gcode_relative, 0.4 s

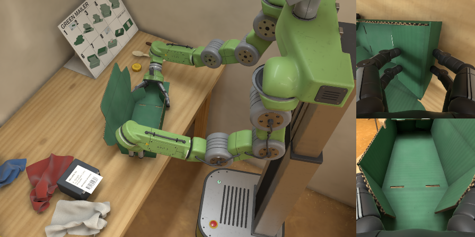R 528 -138 845, -4 89 -45, 100 4 0, 126, tips 18 -82 141, 18 90 137, -18 82 142, -18 -83 141. L 508 109 885, 3 -47 -88, -4 88 -47, 55, tips 18 37 146, 18 -34 146, -18 -34 146, -18 37 146. Base. Camera 232 900 2113, 10 -61 -79, -98 -19 2

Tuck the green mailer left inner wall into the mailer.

T1 M100 (thumb) -0.1 10.4 4.4
T1 M100 (index) 0.0 -17.2 7.0
T1 M100 (middle) 0.0 -17.0 6.6
T1 M100 (ring) 0.0 16.1 5.9
T2 G91 G1 X0.3 Y-3.6 Z-1.5 A1.3 B0.4 C0.0 S35.1
T2 M100 (index) 0.0 -1.5 0.2
T2 M100 (middle) 0.0 -0.8 0.2
T2 M100 (ring) 0.0 -0.2 0.2
